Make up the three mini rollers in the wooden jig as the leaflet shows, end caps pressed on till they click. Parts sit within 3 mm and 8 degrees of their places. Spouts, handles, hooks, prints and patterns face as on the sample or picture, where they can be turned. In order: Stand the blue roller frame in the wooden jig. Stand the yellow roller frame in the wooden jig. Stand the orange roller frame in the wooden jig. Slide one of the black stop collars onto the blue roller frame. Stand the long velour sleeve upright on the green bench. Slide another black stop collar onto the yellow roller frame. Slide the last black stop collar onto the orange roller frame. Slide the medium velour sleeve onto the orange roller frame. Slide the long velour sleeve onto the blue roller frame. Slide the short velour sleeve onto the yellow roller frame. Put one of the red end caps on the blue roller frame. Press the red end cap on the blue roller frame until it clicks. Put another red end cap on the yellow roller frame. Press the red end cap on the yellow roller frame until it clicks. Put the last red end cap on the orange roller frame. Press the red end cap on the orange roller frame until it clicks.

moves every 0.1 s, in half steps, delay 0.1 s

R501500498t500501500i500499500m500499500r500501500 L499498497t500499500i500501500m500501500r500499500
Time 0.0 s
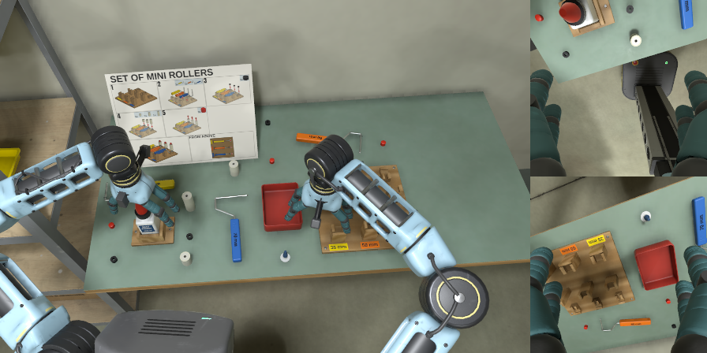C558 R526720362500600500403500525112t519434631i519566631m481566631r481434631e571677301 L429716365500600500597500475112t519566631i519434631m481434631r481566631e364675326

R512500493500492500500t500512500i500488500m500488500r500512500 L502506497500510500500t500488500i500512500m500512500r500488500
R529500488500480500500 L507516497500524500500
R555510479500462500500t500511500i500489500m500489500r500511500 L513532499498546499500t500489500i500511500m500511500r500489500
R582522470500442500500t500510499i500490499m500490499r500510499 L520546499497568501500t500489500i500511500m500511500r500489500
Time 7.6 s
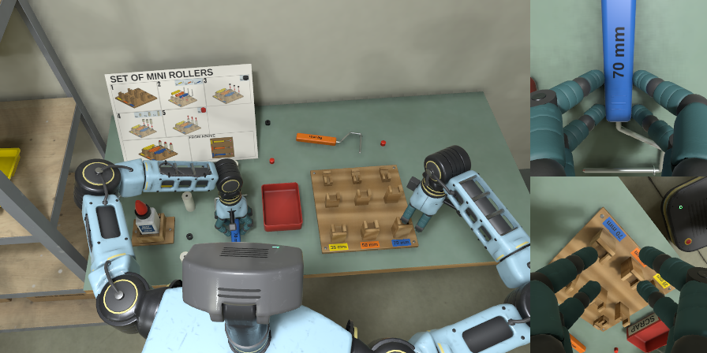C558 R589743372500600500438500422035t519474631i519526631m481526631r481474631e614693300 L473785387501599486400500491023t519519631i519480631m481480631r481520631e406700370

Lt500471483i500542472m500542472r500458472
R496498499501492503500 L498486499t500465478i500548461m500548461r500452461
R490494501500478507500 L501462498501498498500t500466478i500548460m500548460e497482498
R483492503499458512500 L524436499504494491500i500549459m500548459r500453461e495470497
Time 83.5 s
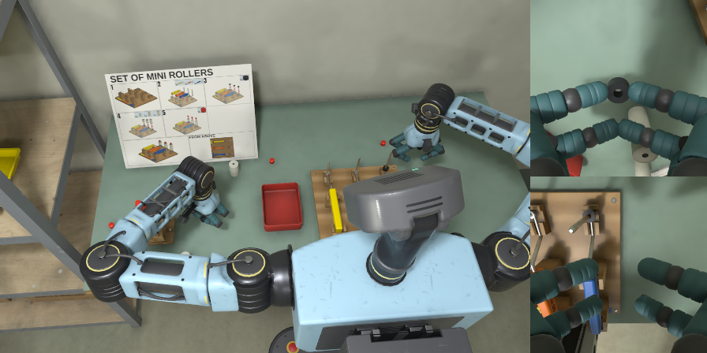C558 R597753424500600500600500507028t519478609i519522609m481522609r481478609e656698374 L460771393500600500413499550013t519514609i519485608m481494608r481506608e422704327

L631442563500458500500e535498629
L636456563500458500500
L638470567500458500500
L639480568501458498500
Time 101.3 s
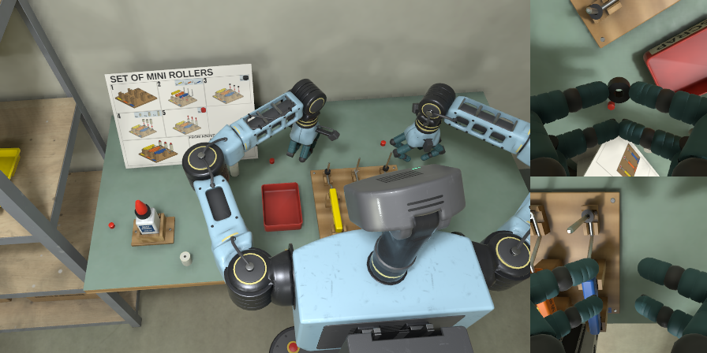C558 R599753424500600500600500507028t519478609i519522609m481522609r481478609e660698374 L524754431501600500455500411014t519515609i519485608m481494608r481507608e468702381

B499453500
B499447500
B500447500
B500452500
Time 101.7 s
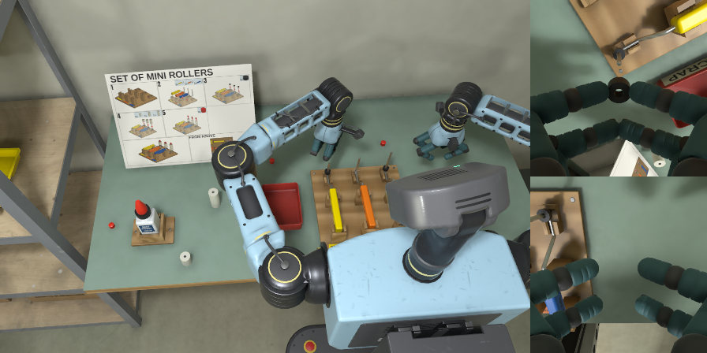C558 R620753425500600500600500507028t519478609i519522609m481522609r481478609e681698375 L545754432500600500455500411014t519515609i519485608m481494608r481507608e489702382

B499461500
B499474499
B500489499
Lt500497498i500503499
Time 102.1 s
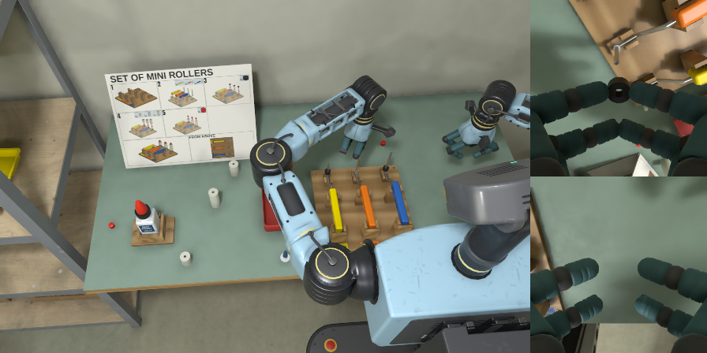C558 R636753426499600500600501506028t519478609i519522609m481522609r481478609e692697376 L561754433500600500455500411014t519515609i519485608m481494608r481507608e501702383

hold
hold
hold
hold
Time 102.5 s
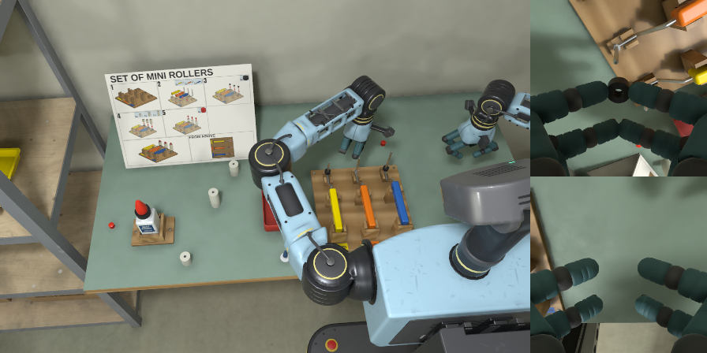C558 R633753426500600500600500507028t519478609i519522609m481522609r481478609e692697376 L559754433501600500455500411014t519514608i519485609m481494608r481507608e501702383

hold
hold
hold
hold
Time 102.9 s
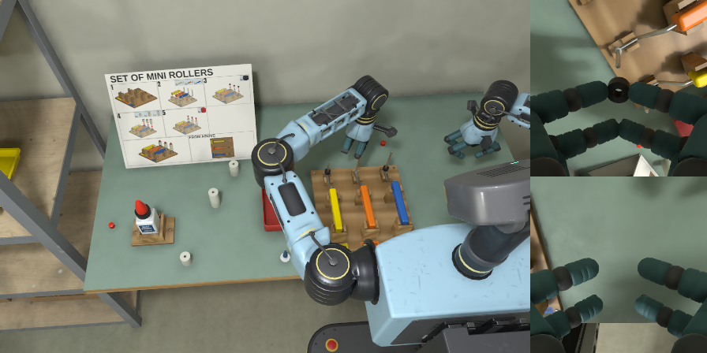C558 R634753426500600500600500506028t519478609i519522609m481522609r481478609e692697376 L560754433500600500455500411014t519514608i519485609m481494608r481507608e501702383

hold
hold
L501520498504500498500
L501540498508500496500
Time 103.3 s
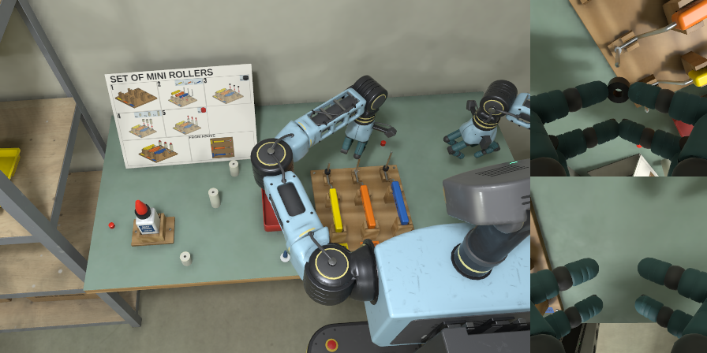C558 R634753426500600500600500506028t519478609i519522609m481522609r481478609e692697376 L559754433500600500455500411014t519514608i519485609m481494608r481507608e501702383

L501554498511500495500
L501554498511500495500
L499546497
L499540497
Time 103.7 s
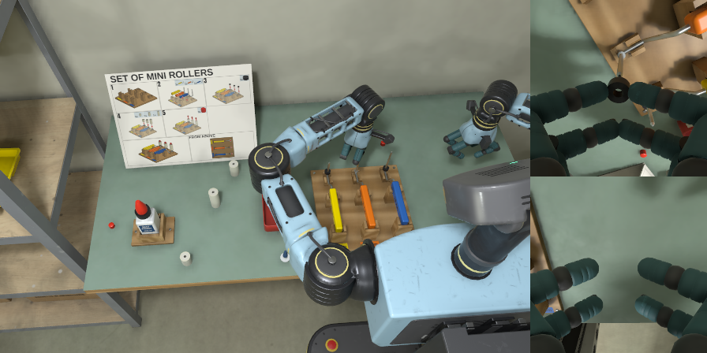C558 R634753426500600500600500506028t519478609i519522609m481522609r481478609e692697376 L560763433503600506455506411014t519514608i519485609m481494608r481507608e498707382

L499542497t500499499i500504497
L499554497
L499570497
L499578497
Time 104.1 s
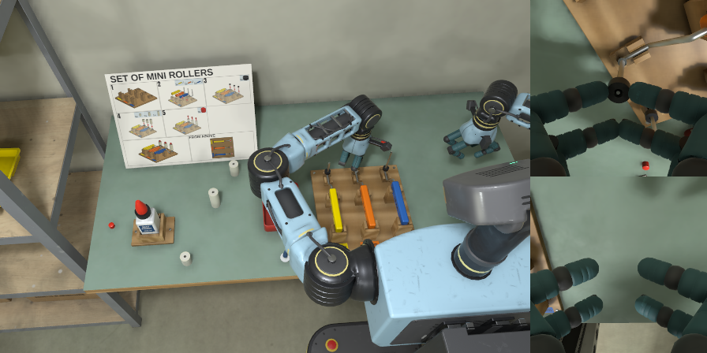C558 R634753426500600500600500506028t519478609i519522609m481522609r481478609e692697376 L560770433503600506455507411014t519515608i519485608m481494608r481507608e499711381

L498572499e510526499
L499558497
L499534497503500499500
L499516497
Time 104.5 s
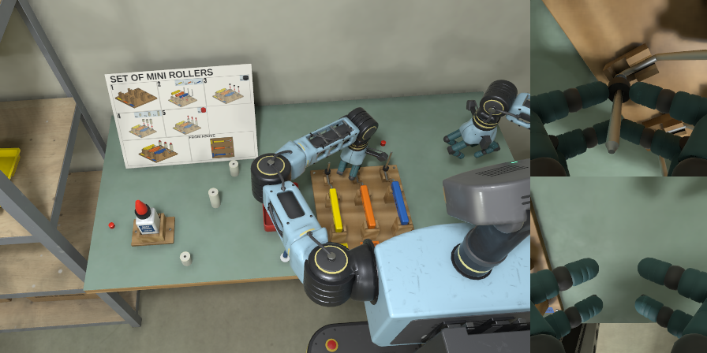C558 R634753426500600500600500506028t519478609i519522609m481522609r481478609e692697376 L560781433503600506455507411014t519515608i519485608m481494608r481507608e500714381

hold
hold
hold
Lt500498500i500503499m500502499r500498499
Lt500499500i500501500m500501500r500499500
